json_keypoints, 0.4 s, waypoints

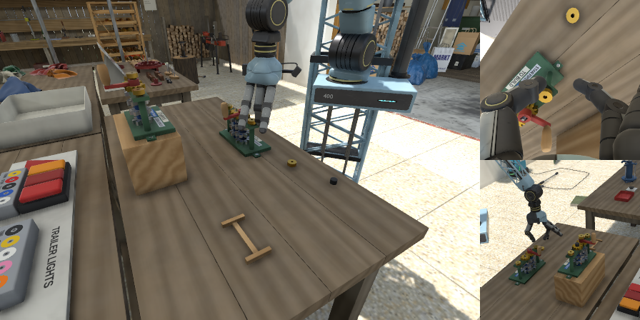R 473 -235 153, 0 -1 -100, 100 5 0, 43, tips 0 -34 176, 30 125 157, 0 32 178, -30 125 157. Base. Camera 1179 -36 436, -79 -31 -52, -36 93 -2
{"arm": {"points": [473.4, -233.8, 273.3, 442.0, -236.1, 153.3, 504.8, -233.1, 153.2], "thumb": [0.0, -34.2, 175.8], "index": [30.3, 125.0, 156.8], "middle": [0.0, 32.0, 178.2], "ring": [-30.3, 124.9, 156.8]}, "base": [0.0, 0.0, 0.000]}

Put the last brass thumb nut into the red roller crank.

{"arm": {"points": [488.4, -127.2, 174.2, 458.8, -139.4, 54.3, 517.4, -116.1, 54.1], "thumb": [0.0, -34.1, 175.9], "index": [30.3, 124.2, 157.6], "middle": [0.0, 32.3, 178.3], "ring": [-30.3, 125.2, 156.9]}}
